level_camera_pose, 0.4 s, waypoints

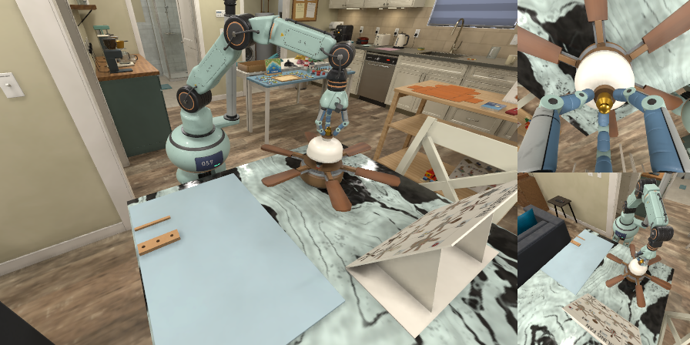R 258 361 792, 1 100 0, -81 0 59, 33, tips 0 -25 146, 21 12 146, -22 12 147. Base. Camera 574, 0 57 82, 100 0 0
R565590448501600500419500559033t500500500i500500500m500500500 B500500500

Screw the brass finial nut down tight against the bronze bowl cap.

R565590448501600500433500574017t500507500i493497500m508496500
